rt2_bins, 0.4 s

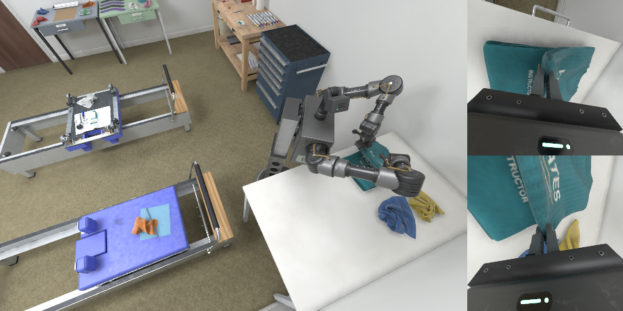R 567 -81 944, 40 30 -86, 67 54 50, 7. L 436 93 946, 31 24 -92, 75 54 39, 7. Base. Camera -195 -909 2081, -17 52 -84, 96 27 -2

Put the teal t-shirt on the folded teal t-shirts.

0 116 118 114 125 131 129 242 117 118 114 125 134 126 242 128 128 128
